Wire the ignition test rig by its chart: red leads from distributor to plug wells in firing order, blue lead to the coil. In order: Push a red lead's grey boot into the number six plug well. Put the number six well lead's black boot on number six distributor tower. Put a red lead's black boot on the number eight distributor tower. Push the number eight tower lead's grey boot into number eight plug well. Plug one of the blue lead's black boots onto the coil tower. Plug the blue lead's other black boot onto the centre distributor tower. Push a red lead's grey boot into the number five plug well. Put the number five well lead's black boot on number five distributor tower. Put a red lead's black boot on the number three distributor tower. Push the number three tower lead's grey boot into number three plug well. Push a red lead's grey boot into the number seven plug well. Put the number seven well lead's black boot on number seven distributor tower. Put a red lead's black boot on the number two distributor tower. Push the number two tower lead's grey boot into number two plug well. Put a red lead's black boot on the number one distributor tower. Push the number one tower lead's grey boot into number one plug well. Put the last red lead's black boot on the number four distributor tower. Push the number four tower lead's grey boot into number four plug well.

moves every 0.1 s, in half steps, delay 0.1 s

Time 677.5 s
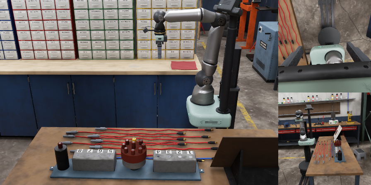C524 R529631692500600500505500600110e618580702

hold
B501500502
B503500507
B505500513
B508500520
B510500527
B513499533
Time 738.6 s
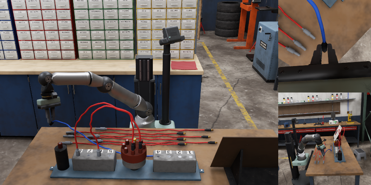C524 R380691591508596473425488435014e445664657

R558460425463550477500
R563464414461550478500
R564464413459550479500
R564464413460548481500
R556472419465542485500
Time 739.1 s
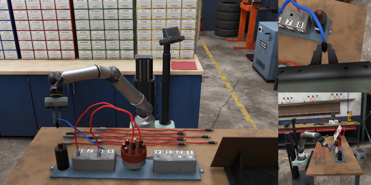C524 R395681570506578438402492481014e457652664

R542484423472534487500
R527496429480524492500
R514510432489514495500
R506518441
R501518451497502499500
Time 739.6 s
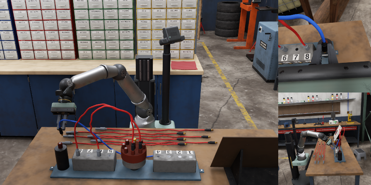C524 R404679550497565424400501505014e466647663

R499514467
R500508478
R499504488
hold
hold
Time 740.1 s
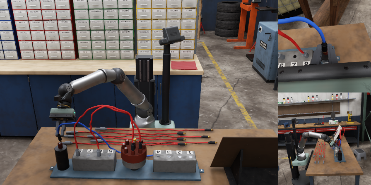C524 R403682543496564424400500505014e464651657

hold
hold
hold
hold
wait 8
R500498500494500502500
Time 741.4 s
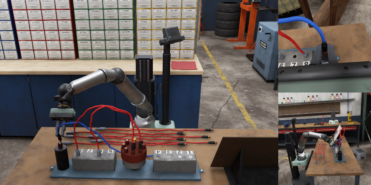C524 R403682543496564424400500505014e464651657

R500496500488500503500
R500494500480500506500
R502494499474500508500
R498494501477500506500
R498496501483500504500
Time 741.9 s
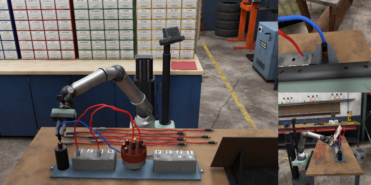C524 R403681543494553415400497505014e464648663

R500498500
hold
hold
hold
hold
